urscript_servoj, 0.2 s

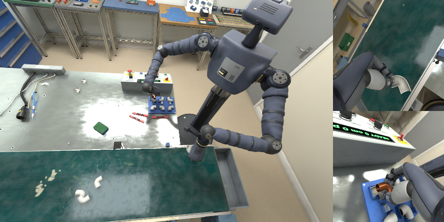R joints 23 57 -51 88 72 -103 -157, 318 -404 68, -1 0 -100, -100 -3 1, 17, tips 15 31 124, 24 63 125, 7 62 126, -10 42 59, -21 40 54. L joints 60 33 -75 97 41 -87 81, 548 137 196, -22 -6 -97, -92 -33 22, 0, tips 15 -37 125, 17 -50 125, 7 -44 71, -10 -40 63, -22 -39 57. Torso joints 824. Base. Camera 899 121 1011, -48 -30 -83, -67 73 13
servoj([0.4061, 0.9905, -0.8912, 1.5414, 1.2632, -1.8013, -2.7465]) # right
rq_move(211) # right
set_thumb([0.015, 0.031, 0.124]) # right
set_index([0.024, 0.063, 0.125]) # right
set_middle([0.007, 0.062, 0.126]) # right
set_ring([-0.010, 0.042, 0.059]) # right
set_little([-0.021, 0.040, 0.054]) # right
servoj([1.0391, 0.5810, -1.3154, 1.6916, 0.7142, -1.5115, 1.4068]) # left
rq_move(255) # left
set_thumb([0.015, -0.037, 0.125]) # left
set_index([0.017, -0.050, 0.125]) # left
set_middle([0.007, -0.044, 0.071]) # left
set_ring([-0.010, -0.040, 0.063]) # left
set_little([-0.022, -0.039, 0.057]) # left
set_torso([0.824])
set_base([0.000, 0.000, 0.0000])

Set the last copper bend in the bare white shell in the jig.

servoj([0.4047, 0.9710, -0.9032, 1.5167, 1.2420, -1.7842, -2.7650]) # right
rq_move(250) # right
set_thumb([0.016, 0.036, 0.123]) # right
set_index([0.024, 0.061, 0.125]) # right
set_middle([0.007, 0.059, 0.125]) # right
servoj([1.0338, 0.5731, -1.2873, 1.6620, 0.7505, -1.4972, 1.4116]) # left
set_thumb([0.016, -0.044, 0.123]) # left
set_index([0.017, -0.049, 0.125]) # left
set_middle([0.007, -0.044, 0.070]) # left
set_ring([-0.011, -0.041, 0.061]) # left
set_little([-0.021, -0.040, 0.056]) # left
set_base([0.000, 0.000, -0.0003])
